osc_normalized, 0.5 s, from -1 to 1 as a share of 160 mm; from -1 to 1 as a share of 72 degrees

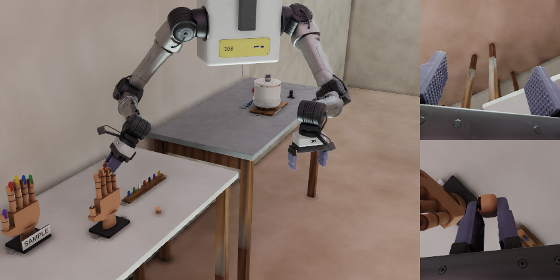R 254 -555 967, 7 -62 -78, -99 -13 1, 19. L 576 53 1051, 0 0 -100, 0 -100 0, 94. Camera 1875 -636 1719, -89 25 -38, 27 96 0

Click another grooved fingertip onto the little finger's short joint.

[0.264, 0.045, 0.215, -0.199, -0.084, 0.383, 1.00, 0.000, 0.000, 0.000, 0.000, 0.000, 0.000, -1.00]
